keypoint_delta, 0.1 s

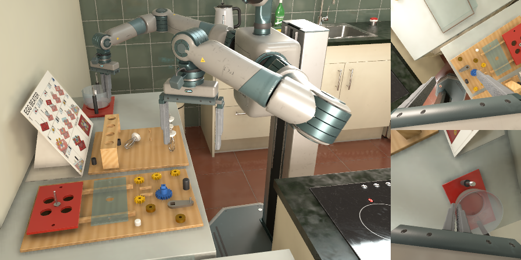R -428 663 1673, -3 100 2, -92 -4 39, 6. L -15 480 872, 0 100 0, -97 0 23, 128. Base. Camera 743, -1 46 89, 100 1 0

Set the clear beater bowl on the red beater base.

R500501500525501490474499512 L500500500 B500500500
